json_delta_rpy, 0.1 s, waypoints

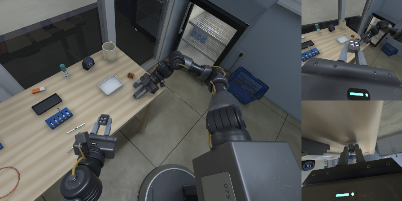R 342 -554 23, 64 37 -67, -50 86 1, 20. L 470 -278 276, -10 -93 -34, -99 11 0, 23. Camera 396 -64 790, -14 -51 -85, -99 3 15

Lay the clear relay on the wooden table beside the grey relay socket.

{"right": {"position": {"x": 0.2, "y": 0.1, "z": -7.8}, "rotation": {"roll": -0.1, "pitch": 0.0, "yaw": 0.0}, "grip": 0.00}, "left": {"position": {"x": 0.0, "y": 0.2, "z": 0.9}, "rotation": {"roll": -0.4, "pitch": 0.0, "yaw": 0.3}, "grip": 0.00}}
